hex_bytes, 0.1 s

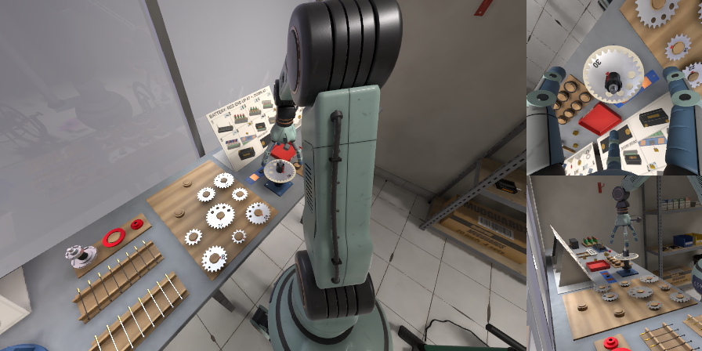R 71 491 548, 0 100 0, -89 0 45, 142, tips 0 -82 147, 71 41 147, -71 41 147. Base. Camera 673, 0 74 67, 100 0 0

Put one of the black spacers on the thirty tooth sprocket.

76B7D98008008007C70E38008937FF77D7B37FF87F7B57FF800800800
